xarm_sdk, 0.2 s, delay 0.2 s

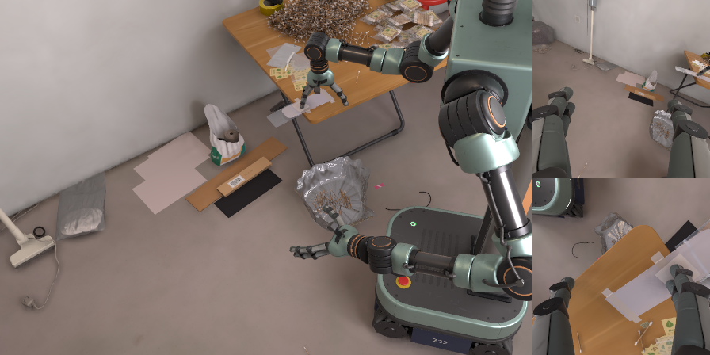R 508 -330 566, -6 -2 -100, 99 13 -7, 126, tips 0 -75 145, 12 75 147, -12 72 147. L 400 253 637, 84 -39 -38, -34 -92 18, 126, tips 0 75 145, 12 -74 147, -12 -74 147. Camera 146 1086 1853, 27 -61 -75, -95 -29 -10
right.set_servo_cartesian([508.1, -330.3, 566.3, -176.2, 0.5, 97.4])
right.set_gripper_position(850)
right.move_thumb(0.0, -75.3, 145.1)
right.move_index(11.5, 74.6, 147.0)
right.move_middle(-11.5, 72.3, 146.7)
left.set_servo_cartesian([399.8, 253.0, 637.3, 154.2, -65.4, 3.2])
left.set_gripper_position(850)
left.move_thumb(0.0, 75.2, 145.4)
left.move_index(11.5, -74.1, 146.5)
left.move_middle(-11.5, -74.1, 146.5)

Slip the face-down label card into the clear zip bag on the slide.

right.set_servo_cartesian([508.9, -310.1, 565.3, -176.2, 0.1, 84.7])
right.move_thumb(0.0, -75.2, 145.2)
right.move_index(11.5, 73.0, 147.3)
right.move_middle(-11.5, 73.3, 146.7)
left.set_servo_cartesian([400.0, 252.8, 637.1, 154.3, -65.4, 3.2])
